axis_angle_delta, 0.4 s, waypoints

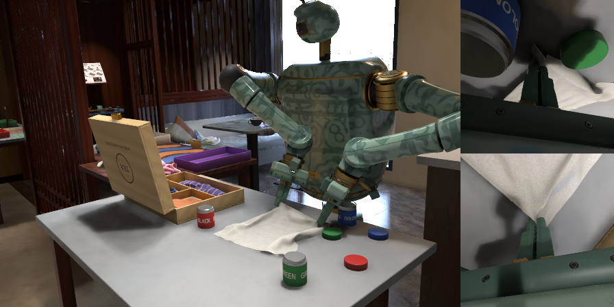R 350 29 30, 41 -7 -91, 78 -50 38, 2. L 356 199 25, 26 -36 -90, 90 44 8, 2. Base. Camera 1170 835 437, -61 -77 -21, -78 63 -5

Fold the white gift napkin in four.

right position: 0.2 -0.2 0.8; rotation: 0.82 0.42 -0.39 2.5; gripper: 2.5
left position: 0.1 0.0 0.9; rotation: -0.46 0.89 0.05 0.9; gripper: 2.5
base: 0.0 0.0 0.0
